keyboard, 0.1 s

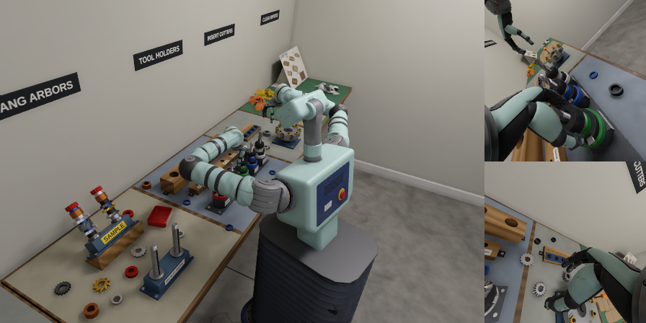R 183 767 1612, 0 100 0, -44 0 90, 58, tips 13 4 104, 20 74 106, 5 74 105. L 50 873 1344, 0 100 -1, -39 -1 -92, 53, tips 13 -6 105, 20 -72 105, 6 -72 106. Base. Camera 1002, 3 55 84, 100 -6 0

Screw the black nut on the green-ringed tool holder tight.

R> x1 L> q11
